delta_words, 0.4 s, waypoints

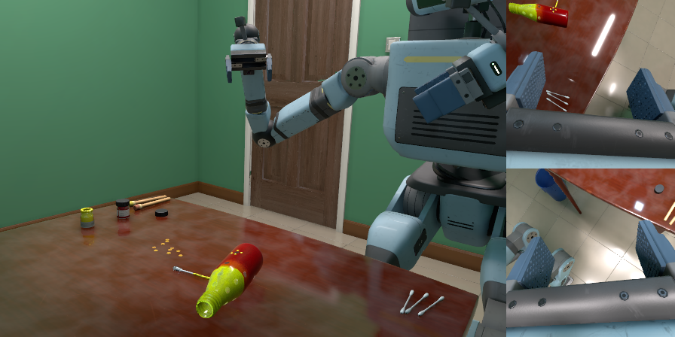R -9 10 1168, 6 59 -81, -100 6 -3, 94. L 247 36 613, -75 57 33, 36 -7 93, 94. Camera 326, 1 22 98, 100 -3 0

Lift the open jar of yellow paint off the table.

R left 40 down 25 near 40 tipaway 4 cw 5 tipright 2 close 3 L left 25 down 15 away 4 tipaway 5 cw 4 tipleft 7 close 17
